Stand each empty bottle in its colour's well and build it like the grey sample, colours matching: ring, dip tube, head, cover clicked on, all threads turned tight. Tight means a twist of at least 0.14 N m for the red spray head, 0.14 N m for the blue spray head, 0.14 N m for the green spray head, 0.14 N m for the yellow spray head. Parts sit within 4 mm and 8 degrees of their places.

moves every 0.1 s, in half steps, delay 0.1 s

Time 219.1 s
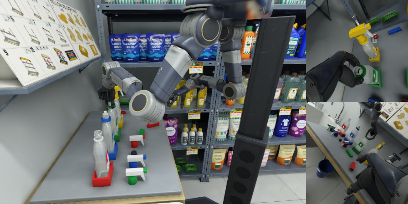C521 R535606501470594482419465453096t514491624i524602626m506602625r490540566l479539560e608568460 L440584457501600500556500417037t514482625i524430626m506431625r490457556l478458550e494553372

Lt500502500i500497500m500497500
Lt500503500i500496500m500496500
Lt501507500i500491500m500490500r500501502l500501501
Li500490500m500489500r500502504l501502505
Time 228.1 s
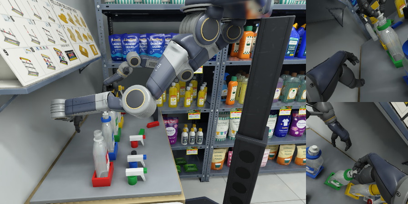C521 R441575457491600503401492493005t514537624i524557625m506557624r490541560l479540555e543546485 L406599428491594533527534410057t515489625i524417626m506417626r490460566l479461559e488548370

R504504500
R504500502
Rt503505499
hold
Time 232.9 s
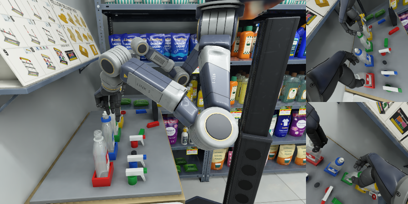C521 R455561431500600501401500489026t515526624i523568625m506567625r490540566l479539560e533551476 L462567385500600500556500417057t515489625i524417626m506417626r490460566l479461559e535552332

B499500574
B499500570
B499500564
B500500557
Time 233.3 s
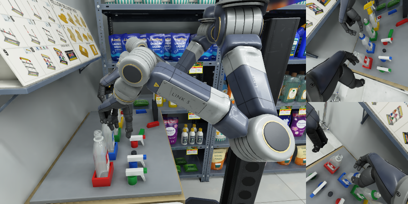C521 R457561402500600501406500467026t515526624i523568625m506567625r490540566l479539560e523551462 L474567358500600500573500432057t515489625i524417626m506417626r490460566l479461559e557552323

B500500548
B499500536
B499500524
B500500512
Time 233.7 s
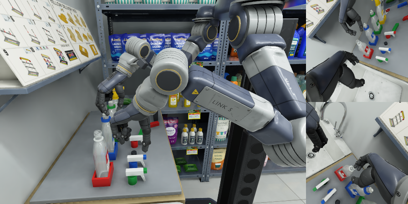C521 R462561383500600501412500453026t515526624i523568625m506567625r490540566l479539560e518551453 L485567342500600500582500443057t515489625i524417626m506417626r490460566l479461559e573552321

hold
hold
hold
hold
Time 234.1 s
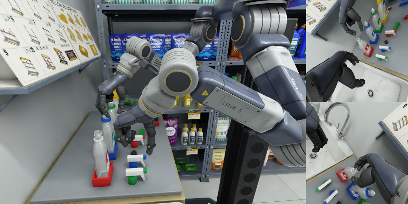C521 R463561380500600500413500451026t515526624i523568625m506567625r490540566l479539560e518551452 L487567340500600500584500445057t515489625i524417626m506417626r490460566l479461559e575552320

hold
R511492520t500499500i500501500m500502500
R518488545t500490500i500510500m500510500
R525498569t500483500i500517500m500518500
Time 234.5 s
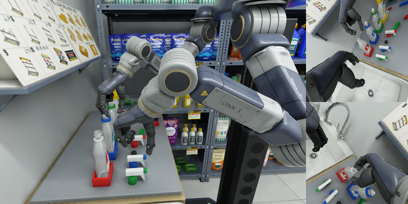C521 R463560382500600501413500451026t515526624i523568625m506567626r490540566l479539560e518552452 L487567340500600500584500445057t515489625i524417626m506417626r490460566l479461559e575552320

R529508584
R531516594500504500500
R532522599500508500500
R532528599499514497500
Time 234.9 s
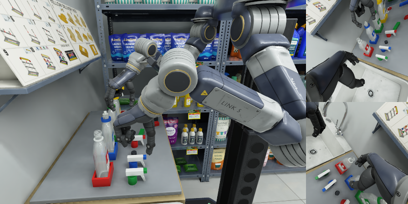C521 R469561399499600500412499452059t515510625i523584625m506585626r490540566l479539560e525560462 L487567340500600500584500445057t515489625i524417626m506417626r490460566l479461559e575552320

R529532600497522497500
R526534601496526498500
R525536600496528498500
R522538601496528498500
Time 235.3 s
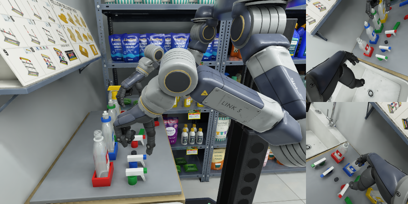C521 R475568420500600497406499466061t515509624i523585625m506585626r490540566l479539560e542568472 L487567340500600500584500445057t515489625i524417626m506417626r490460566l479461559e575552320

R520538600498526499500
R516540599498526499500
R512542599496528498500
R510542598496528500500
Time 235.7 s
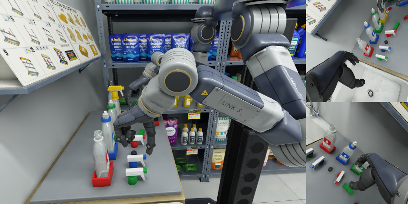C521 R479577442500600495401499486061t515509624i523585625m506585626r490540566l479539560e562570476 L487567340500600500584500445057t515489625i524417626m506417626r490460566l479461559e575551320

R510544598496526500500
R507544599497526501500
R503544599497528501500
R497544599496528500500
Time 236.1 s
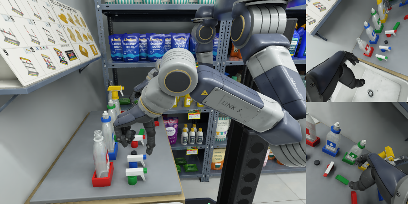C521 R481586463499600491400499507061t515509624i523585625m506585626r490540566l479539560e577569474 L487567340500600500584500445057t515489625i524417626m506417626r490460566l479461559e575551320

R493546597496526500500
R489546596497526501500
R487546597497528501500
R480544596497528503500
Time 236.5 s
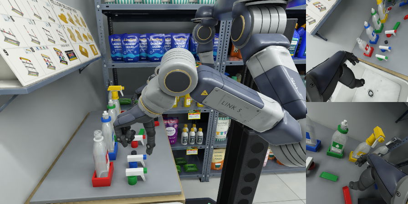C521 R479597484497599488404500527061t515509624i523585625m506585626r490540566l479539560e579568471 L487567340500600500584500445057t515489625i524417626m506417626r490460566l479461559e575551320

R477544595497528503500
R471542592497528503500
R466542590499526502500
R460542587499526502500
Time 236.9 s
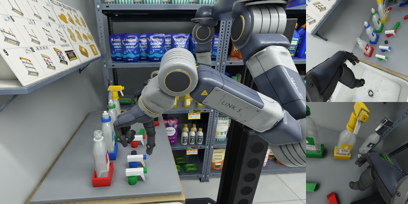C521 R473607504493599486411500547061t515509624i523585625m506585626r490540566l479539560e571570471 L487567340500600500584500445057t515489625i524417626m506417626r490460566l479461559e575551320

R453540584497528503500
R446538581498528504500
R441536577498528504500
R434532572498528504500
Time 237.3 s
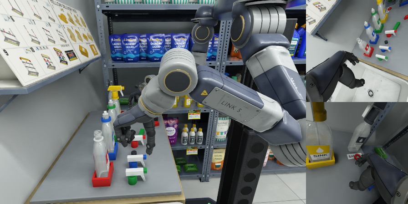C521 R463616523489598486423500564061t515509624i523585625m506585626r490540566l479539560e557570475 L487567340500600500584500445057t515489625i524417626m506417626r490460566l479461559e575551320

R428530565498526504500
R430526552498524504500
R435520540500522504500
R449516528501516503500
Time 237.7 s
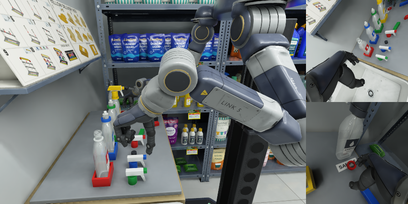C521 R447623537484598486437500577061t515509624i523585625m506585626r490540566l479539560e539566482 L487567340500600500584500445057t515489625i524417626m506417626r490460566l479461559e575552320

R464516517501512503500
R482508507
hold
hold
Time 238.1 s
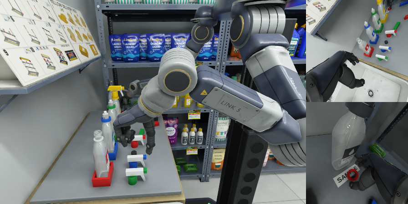C521 R439627542481597488444499583061t515509624i523585625m506585626r490540566l479539560e530562486 L487567340500600500584500445057t515489625i524417626m506417626r490460566l479461559e575552320

R503498499500500500500
R503502499t500504500i500495500m500496500
R503516499t500505500m500495500
R503528499t500505500i500495500m500495500
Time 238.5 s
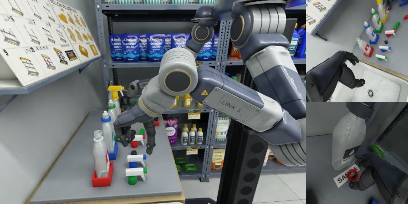C521 R439627542481597488444499583059t515510624i523584625m506584626r490540566l479539560e529562486 L487567340500600500584500445057t515489625i524417626m506417626r490460566l479461559e575552320

R500526500t500504500i500495500m500495500
R502520501t500504500i500495500m500495500
R502512501t500504500i500495500m500495500
R503506499t500504500i500495500m500495500
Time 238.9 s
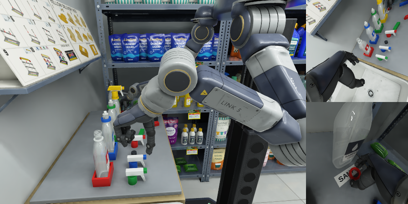C521 R439632541481597488444499583047t515515625i523577625m506578626r490540566l479539560e528561487 L487567340500600500584500445057t515489625i524417626m506417626r490460566l479461559e575552320

Rt500504500i500496500m500495500
R503504497499500497500t500504500i500496500m500495500
Rt500499500i500501500m500494500
Rt500499500i500501500m500494500
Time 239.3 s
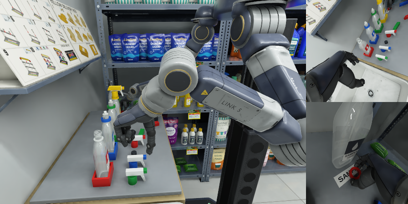C521 R438632542481597489445499583039t515519625i524572625m506574626r490540566l479539560e528561487 L487567340500600500584500445057t515489625i524417626m506417626r490460566l479461559e575552320

hold
Rt500504499i500498500m500498499
R508502497t501510499i500496500m500497499r500500498l500500499
R515486496498496499500t501513498i500494499m500495498r500500497l500500497
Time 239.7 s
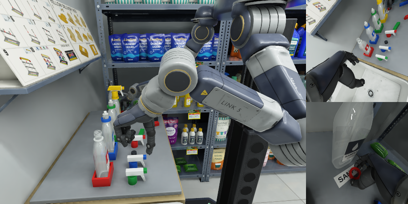C521 R438632542481597489445499583039t515518624i524572625m506572626r490540566l479539560e528561487 L487567340500600500584500445057t515489625i524417626m506417626r490460566l479461559e575552320

R525468491500490500500t501512498m500494498l501500497
R546454479501480503500t501512498i499493499m500492498r500500497
R567452461501470503500i499494499r500500497l501501497
R574452445503464503500
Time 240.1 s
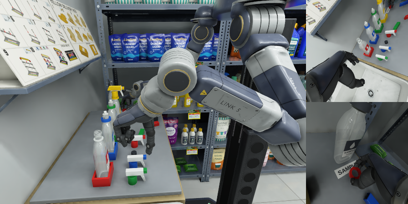C521 R446626538482597487436498577036t515520624i524571625m506572625r490540562l479539556e536565484 L487567340500600500584500445057t515489625i524417626m506417626r490460566l479461559e575552320

R570452432503462503500r500500497l500500498
R564456423501462503500r500500497l500500498
R556458415501462503500
R547458411501462503500
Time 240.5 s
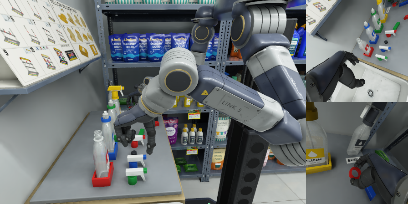C521 R460616523483597485417495556036t515520624i524571625m506571626r491540559l479540553e555570477 L487566340500600500584500445057t515489625i524417626m506417626r490460566l479461559e575551320

R540458406501462503500r499501498l500501499
R533458403501462503500
R527460401500462504500
R521462400498460504500t500512498r500502499l500501499
